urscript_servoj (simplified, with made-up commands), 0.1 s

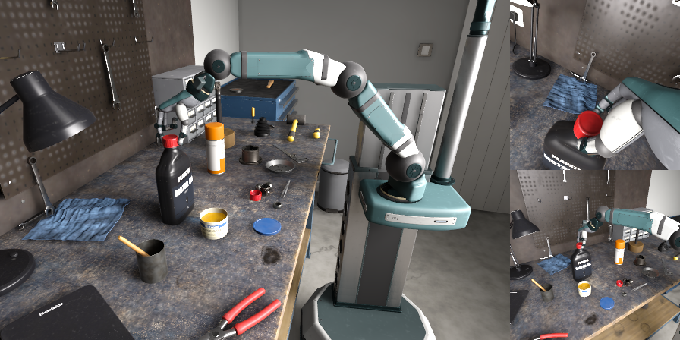R joints 77 33 55 50 30, 254 -684 1099, 33 -7 -94, -18 -98 1, 24, tips 14 18 124, 15 70 125, 6 44 65. Torso joints 497. Camera 1080 -352 1400, -90 -11 -42, -12 99 0
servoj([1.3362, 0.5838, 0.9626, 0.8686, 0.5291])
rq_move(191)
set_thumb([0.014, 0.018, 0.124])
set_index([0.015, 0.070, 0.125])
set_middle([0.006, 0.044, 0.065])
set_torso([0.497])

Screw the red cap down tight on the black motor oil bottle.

servoj([1.3440, 0.4651, 1.2277, 0.5959, 0.8200])
rq_move(230)
set_thumb([0.015, 0.025, 0.124])
set_index([0.015, 0.065, 0.124])
